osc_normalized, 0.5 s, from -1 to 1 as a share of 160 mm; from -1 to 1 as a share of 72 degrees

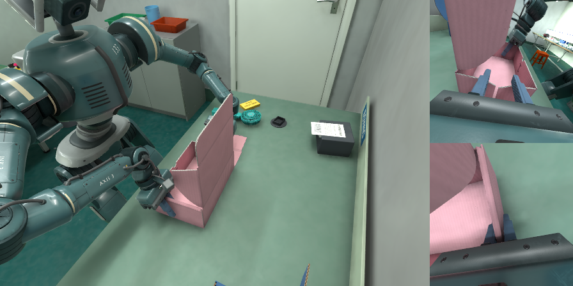R 371 -147 40, 36 2 -93, 5 -100 -1, 11. L 377 109 87, 3 -98 -19, -100 -3 1, 46. Base. Camera 700 -461 676, -35 66 -66, 90 42 -6

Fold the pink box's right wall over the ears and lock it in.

[0.001, -0.001, -0.034, -0.001, -0.002, 0.000, 0.85, 0.000, 0.000, 0.000, 0.000, 0.000, 0.000, 0.15, 0.000, 0.000, 0.000]
